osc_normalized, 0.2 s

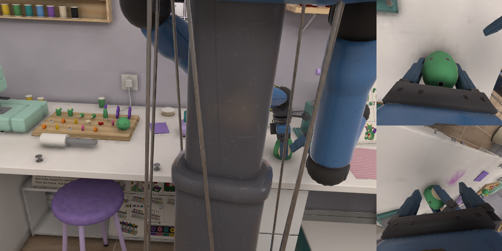R 461 -224 87, 17 57 -80, -62 69 36, 94. L 547 -167 27, 1 -17 -99, -100 -8 0, 71. Base. Camera -608 -48 626, 88 21 -42, 24 -97 4

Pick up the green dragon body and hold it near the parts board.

[0.000, 0.000, 0.000, 0.000, 0.000, 0.000, -1.00, 0.001, 0.000, 0.033, 0.000, 0.000, 0.000, -0.30, 0.000, 0.000, 0.000]
